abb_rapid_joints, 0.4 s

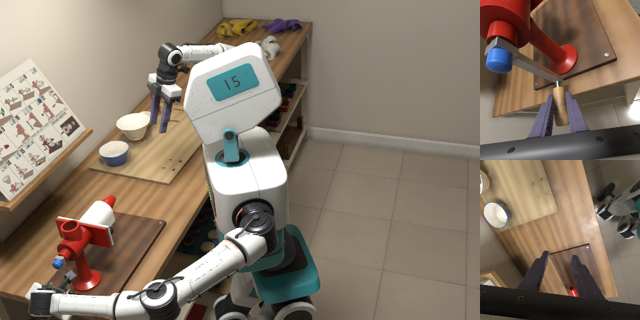R joints 37 129 8 122 138 -93 -1, 269 -345 319, 30 0 -96, -48 86 -15, 48. L joints 84 31 -88 52 -51 70 62, 624 119 55, 5 -69 -72, -76 44 -48, 23. Torso joints 322. Base. Camera 242 1307 1264, -12 -82 -56, -98 19 -7
T_ROB_R: MoveAbsJ [37.1,128.9,8.2,122.1,137.5,-93.4,-0.8], vmax, fine, tool0;
T_ROB_R: g_MoveTo 48.3;
T_ROB_L: MoveAbsJ [84.4,31.5,-87.9,52.4,-51.3,70.1,62.5], vmax, fine, tool0;
T_ROB_L: g_MoveTo 23.1;
Set_torso [322.0];
Set_base [0.0,0.0,0.0];

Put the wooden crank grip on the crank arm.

T_ROB_L: MoveAbsJ [85.5,32.1,-90.5,55.3,-49.4,67.7,63.6], vmax, fine, tool0;
T_ROB_L: g_MoveTo 0.0;
Set_base [0.2,0.0,0.0];
